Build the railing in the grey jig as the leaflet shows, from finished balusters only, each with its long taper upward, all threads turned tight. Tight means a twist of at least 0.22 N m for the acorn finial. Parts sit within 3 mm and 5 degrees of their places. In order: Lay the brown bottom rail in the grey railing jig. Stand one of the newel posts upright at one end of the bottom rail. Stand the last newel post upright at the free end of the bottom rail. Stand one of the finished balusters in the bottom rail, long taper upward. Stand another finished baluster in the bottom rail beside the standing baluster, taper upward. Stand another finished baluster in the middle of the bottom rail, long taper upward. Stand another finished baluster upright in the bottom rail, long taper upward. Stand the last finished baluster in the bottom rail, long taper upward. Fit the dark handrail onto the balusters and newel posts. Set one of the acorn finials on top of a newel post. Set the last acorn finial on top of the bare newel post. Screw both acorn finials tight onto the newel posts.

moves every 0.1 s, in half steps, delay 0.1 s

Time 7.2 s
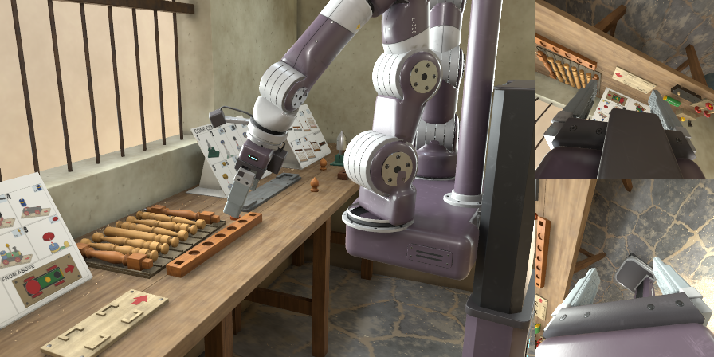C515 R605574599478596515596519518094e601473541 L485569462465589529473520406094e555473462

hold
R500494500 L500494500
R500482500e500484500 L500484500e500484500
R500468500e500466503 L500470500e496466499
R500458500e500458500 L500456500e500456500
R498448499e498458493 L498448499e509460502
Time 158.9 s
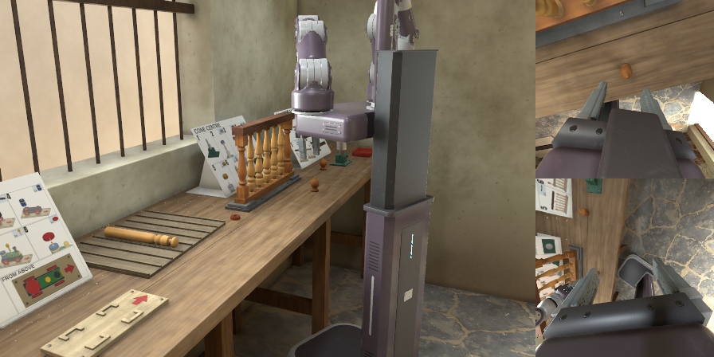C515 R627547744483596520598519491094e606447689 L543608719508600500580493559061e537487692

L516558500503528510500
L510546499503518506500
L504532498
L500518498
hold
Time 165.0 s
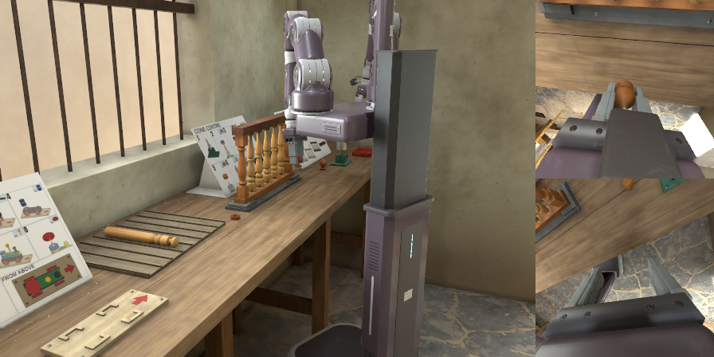C515 R601577772483598495562514577079e608465733 L525604691506599485552510585033e524479686

R445560556506442497493 L445422429498462498500
R445560558508442497500 L448430421500462498500
R447560558508442497496 L451442412498460498500
R447560558508442497500 L452456406498458498500
R445562558510442497500 L452468402496456496500
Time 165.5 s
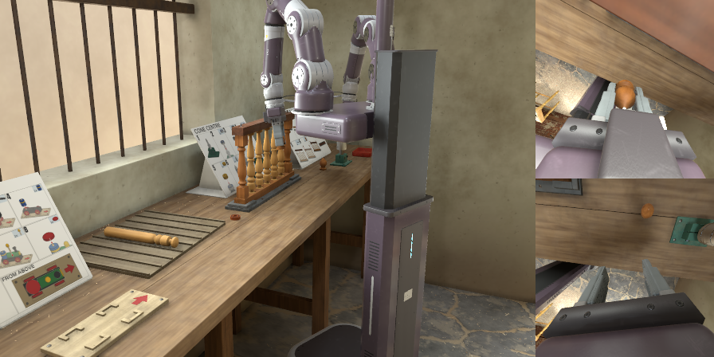C515 R586595789490599491511510599060e597484750 L510584671514598489517509598033e511460661

R445560558512444497500 L452486400493454495500
R445560558512444495500e454570539 L450506401491452493500e475500466
R449560555514446495500 L448528407489454491500e429530449
R457560549512454497500 L449546415491456489500e407546455
R468554537510466497500 L452564424491458489500
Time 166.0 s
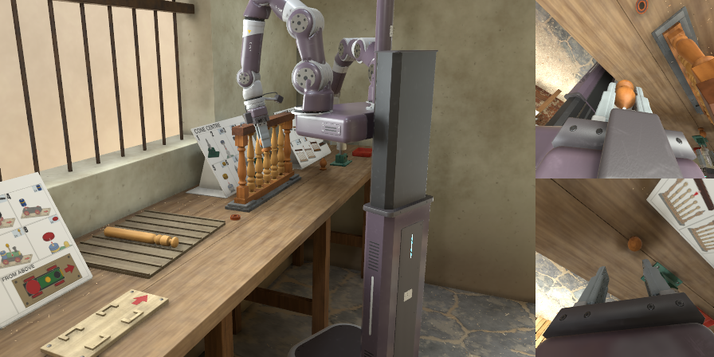C515 R572612805498600495459504591060e585505761 L496582645525597493474514596033e497460642

R480546520508478499500 L457578434493464489500
R491530509 L466588443495470490500
R498518504502496500500 L475596450495474492500
R502506502502498500500 L484592459497478492500
L491582469497482494500
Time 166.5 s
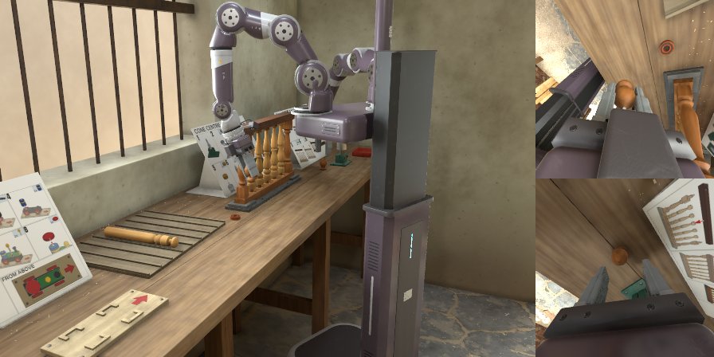C515 R566624810501600499443501582060e582519762 L485604629538593499447523582033e472482628

L494560479498488496500
L499536486498494498500
L501518494
hold
hold
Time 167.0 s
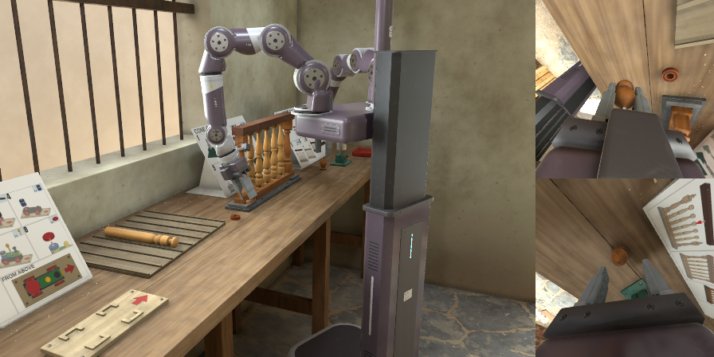C515 R566624811500600500442500582060e582519762 L483618623542591501440526576033e465497622

hold
R500498498
hold
hold
R502496498 L502498500
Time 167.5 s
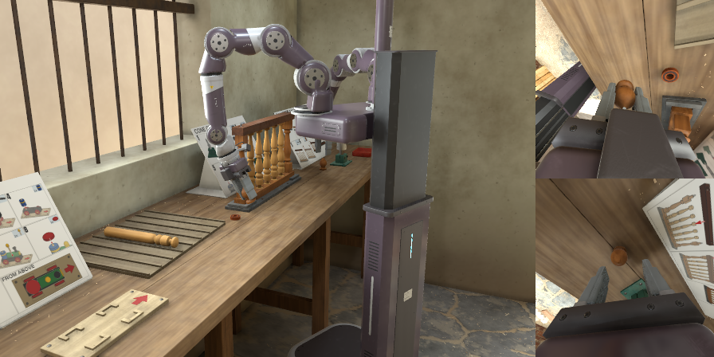C515 R566624811500600500442500582060e582519762 L483619624542591501440526576033e465497622

hold
R502498498
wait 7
R504498500
hold
hold
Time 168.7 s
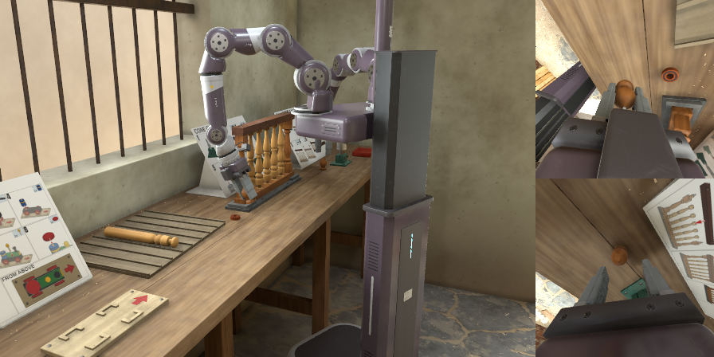C515 R566624810500600500442500582060e582518762 L483618624542591501440526576033e465497622

hold
R501504494
R501510490
R501520488
R500530484
R501538488
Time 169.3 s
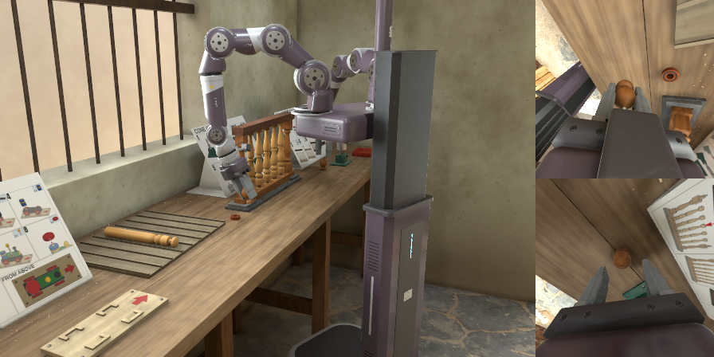C515 R566627808500600500442500582060e581520762 L483618624542591501440526576033e465497622

R503542494500500500495
R502540498
R502536498500500502495
R502522498
R502510500
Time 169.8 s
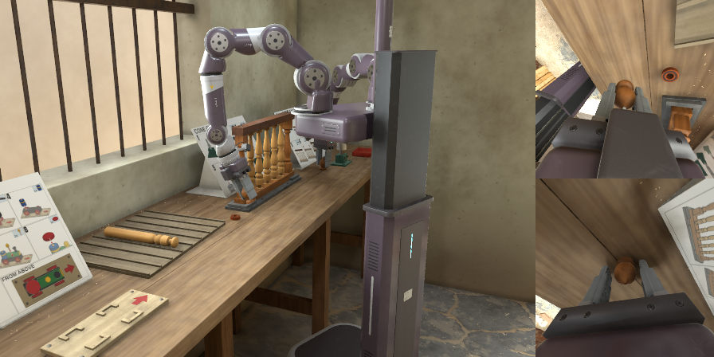C515 R566638807500600499442500582050e581530762 L483618624542591501440526576033e465497622

R502504500
hold
hold
R502498498500500500460
R502498498500500500460
R500498500500500500460
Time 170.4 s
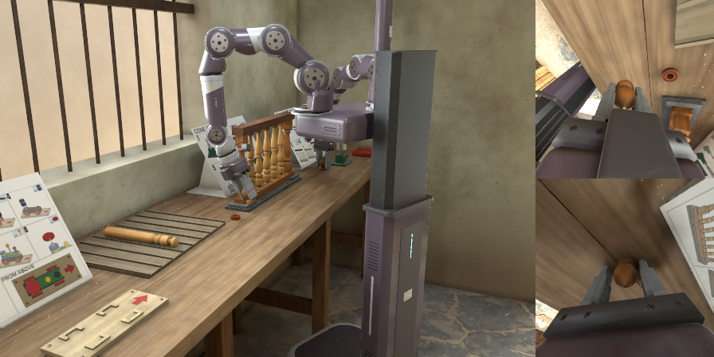C515 R566639807500600500442500582048e582531762 L483618624542591501440526576033e465497622

R500498500500500500490
R502498498500500500490
R502498498500500500490
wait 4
R502494498 L502494498
R502484498e500486500 L502484498e498486498
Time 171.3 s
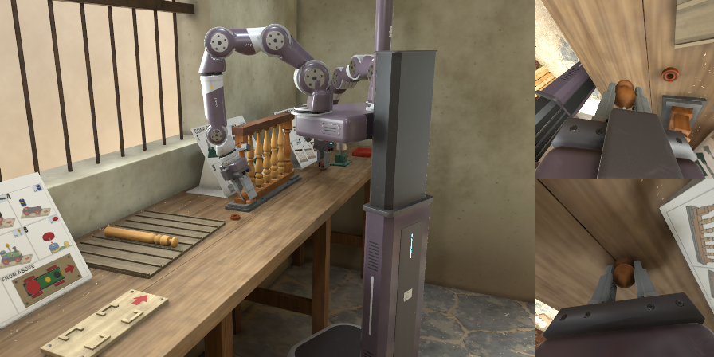C515 R566639807500600500442500582033e581532762 L483618624542591501440526576033e465497622

R502468500e500472500 L502470500e498472498
R502456500e500460500 L502458500e500460500
R502446498e500450500 L502448498e504450500
R502448498e500452498 L502448498e502452500
R502454498e500458500 L502454500e500456500
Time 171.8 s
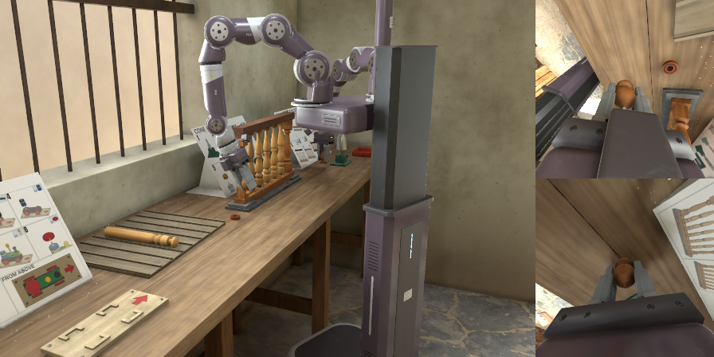C515 R566630807500600500442500582033e581522762 L483609624541591501440526576033e465488622

R502458500e498462500 L502458500e498460500
R502460500e500464500 L502460500e498462500
R502460498e500464498 L502460498e500462498
R502458498e498460498 L502458498e500460500
R502458500e498462500 L502460498e500462500
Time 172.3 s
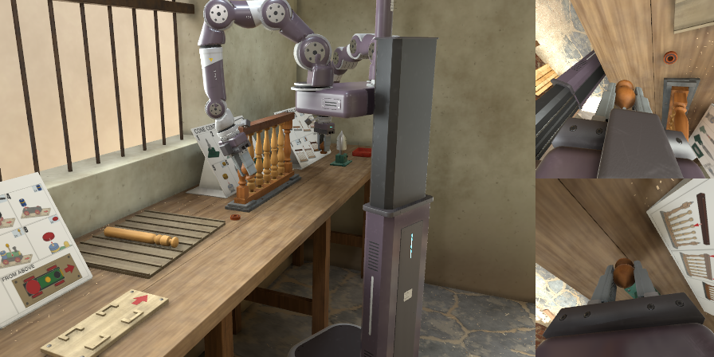C515 R566618807500600500442500582033e581510762 L483597624542591501440526576033e465476622

R502468498e498472498 L502468500e498470500
R500482498e500486498 L502482500e494482499
Le494496499
hold
hold
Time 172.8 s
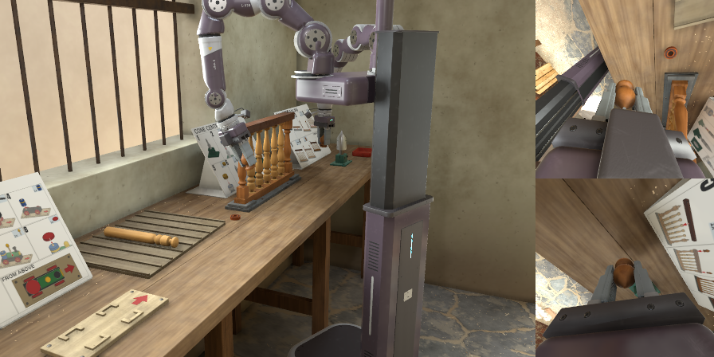C515 R566612807500600499442500582033e581504762 L484591624542591501440526576033e464469622

hold
L502496500
R497488494500494500500 L500490504502504502500
R491478489500484500500 L497482510502512504500
R480464480498470498500 L494468523505522506500
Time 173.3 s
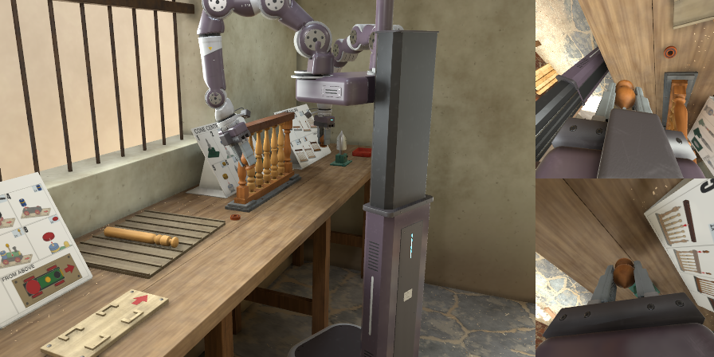C515 R566611807500600500441500581033e581503762 L483590624541591501441526576033e465468623

R469448471494458499500 L493454533507530507500
R462436464494448499500 L490444541507538509500
R457426456494440499500 L489438547509544511500
R455422452494438499500 L487434552509546513500
R455422452494438501500 L487434552512546515500
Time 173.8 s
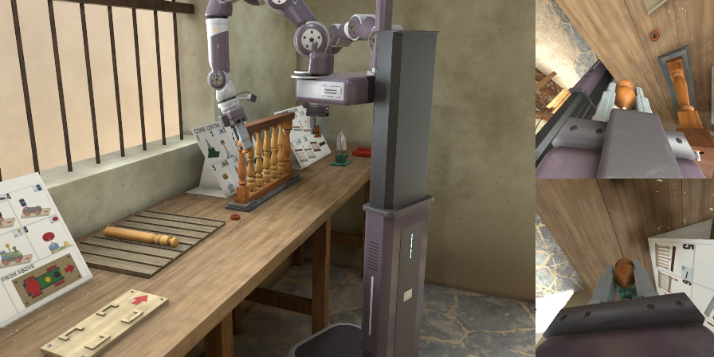C515 R557596799502600497413503549033e574487758 L481577634532594494466517593033e472454635

R453422452496436500500 L489434553512546515500
R453422452496436502500 L490436557510546515500
R453424452498436502500 L490440561512546515500
R453426452498438502500 L490444565512546515500
R453426448498436502500 L493450571512544515500
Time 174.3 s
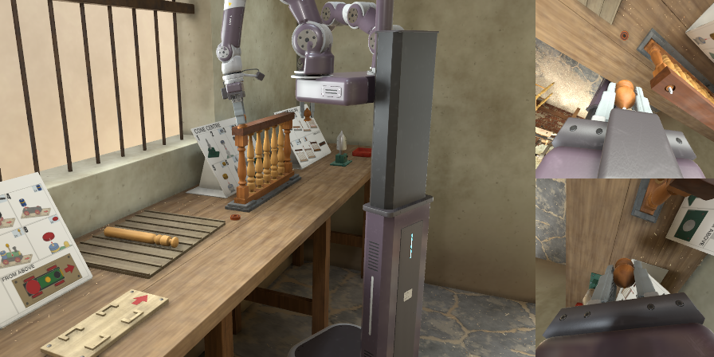C515 R544576787503600496400503490033e567467748 L477560650514599493508506599033e490437645

R452430446500436502500 L495460571511540513500
R452434444500436504500 L498472559511534509500
R450438441500436504500 L498484544509524507500
R450448441500438504500 L499494526507514505500
R450456443500442504500 L499500510
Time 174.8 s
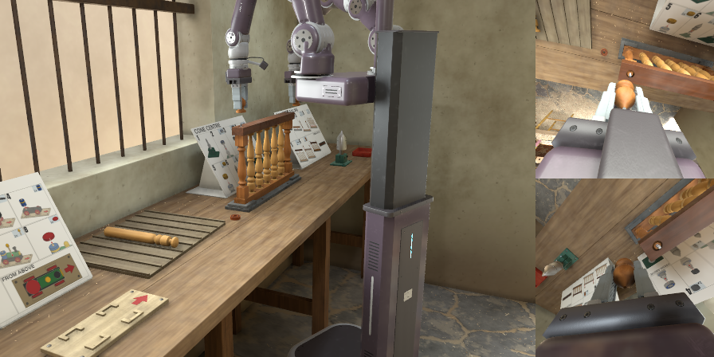C515 R530557772502600499424500435033e563452735 L476551668502600499541500591033e501431649

R459470452500454502500 L500502502
R472482463500466502500
R486494477500480502500
R495500490500490502500 L504498500
hold
